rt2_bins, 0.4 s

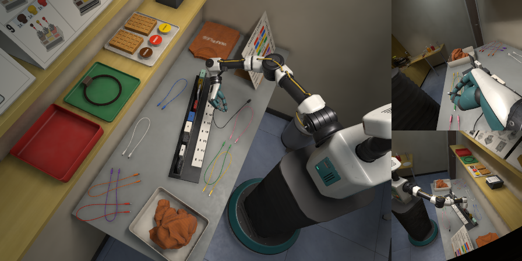R 245 -507 233, -35 79 -50, 91 41 1, 0, tips 16 38 124, 17 55 125, 6 45 63, -10 43 56, -22 42 51. Base. Camera 637 92 1352, -17 -42 -89, -94 33 2

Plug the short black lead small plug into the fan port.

0 131 132 131 135 132 121 255 128 123 130 127 133 130 128 128 130 128 127 129 129 127 130 128 128 128
